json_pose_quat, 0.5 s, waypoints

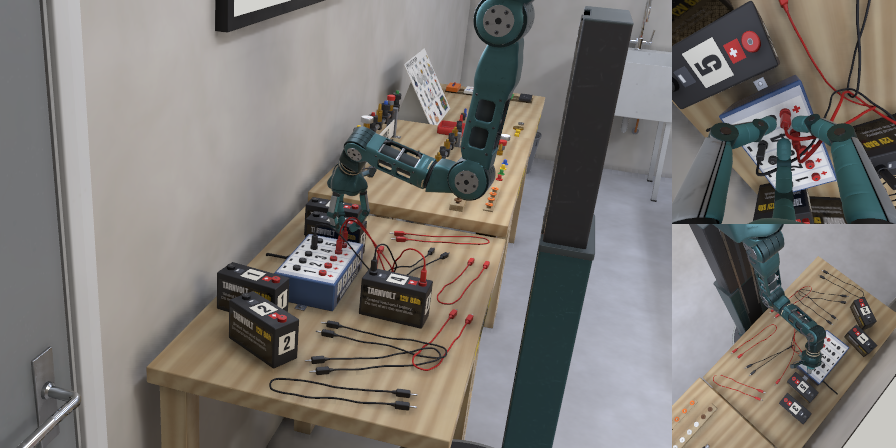R 404 -89 129, 0 0 -100, -59 81 0, 23, tips 0 -19 152, 17 10 153, -18 10 152. Base. Camera -56 1632 888, 25 -89 -39, -95 -30 6
{"arm": {"position": [0.404, -0.089, 0.129], "rotation": [0.002, 0.308, -0.951, 0.001], "gripper": 0.023, "thumb": [0.000, -0.019, 0.152], "index": [0.017, 0.010, 0.153], "middle": [-0.018, 0.010, 0.152]}, "base": [0.000, 0.000, 0.000]}

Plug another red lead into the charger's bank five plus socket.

{"arm": {"position": [0.402, -0.087, 0.130], "rotation": [0.002, 0.309, -0.951, 0.000], "gripper": 0.010, "thumb": [0.000, -0.012, 0.152], "index": [0.010, 0.006, 0.152], "middle": [-0.012, 0.006, 0.153]}}
